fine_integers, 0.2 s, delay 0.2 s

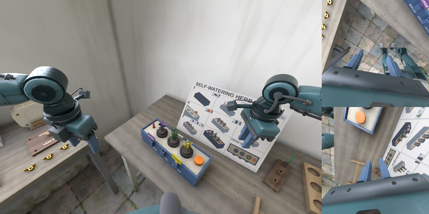R 407 -268 211, 0 1 -100, 100 -7 0, 23. L 333 252 245, 1 1 -100, -24 -97 -2, 67. Base. Head 4 38. Camera 115 5 576, 79 5 -62, 6 -100 0
40689,-26770,21092,-22955,-21339,-168,2273,33294,25213,24465,-31026,3791,-171,6701,0,0,0,633,6637

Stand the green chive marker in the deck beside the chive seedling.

41807,-36125,20244,-19366,-24667,-104,2271,33297,25211,24466,-31019,3792,-170,6755,7,8,0,626,6637
